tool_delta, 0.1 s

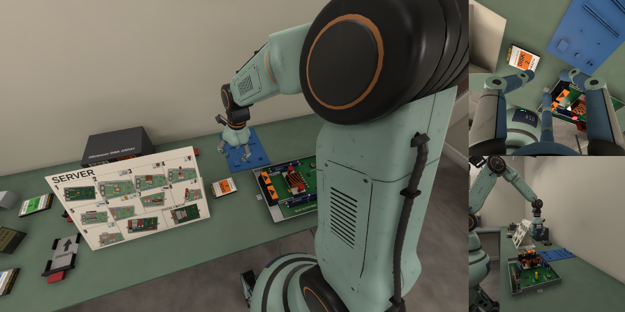R 5 526 421, -2 100 1, 97 1 26, 47, tips 0 -32 147, 27 15 147, -27 16 147. Base. Camera 695, 0 79 61, 100 0 0

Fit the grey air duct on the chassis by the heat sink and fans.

R530453482500499499500t500500500i500500500m501500500 B500500500
